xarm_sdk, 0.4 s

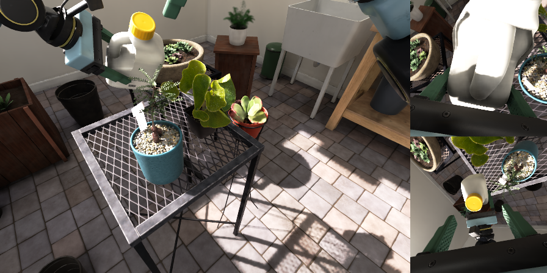R 478 101 450, 38 51 -78, -80 -25 -55, 79. L 559 251 283, 57 -41 -71, -82 -25 -52, 82. Camera 103 8 502, 71 7 -70, 10 -100 0
right.set_servo_cartesian([477.7, 101.3, 449.7, -144.7, 18.1, -60.2])
right.set_gripper_position(611)
left.set_servo_cartesian([559.2, 251.2, 283.4, -143.9, -28.6, -92.1])
left.set_gripper_position(634)

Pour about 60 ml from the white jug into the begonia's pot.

right.set_servo_cartesian([494.1, 129.2, 439.8, -149.2, 21.1, -67.0])
left.set_servo_cartesian([558.8, 251.4, 285.0, -143.6, -29.0, -92.2])
left.set_gripper_position(561)
